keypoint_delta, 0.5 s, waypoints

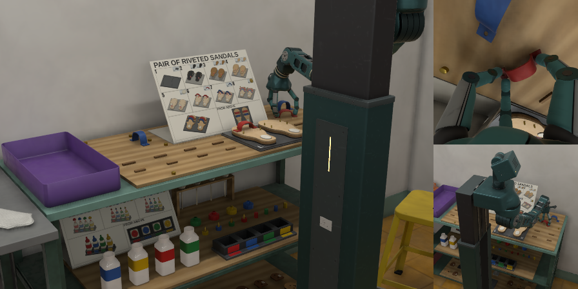R 237 604 2172, 0 100 0, 60 0 -80, 50, tips 0 -16 153, 58 34 153, -14 8 153. Base. Camera 636, 0 32 95, 100 1 0

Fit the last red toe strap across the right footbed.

R500500500515499481485499520t500508499i488493500m507496499 B500500500
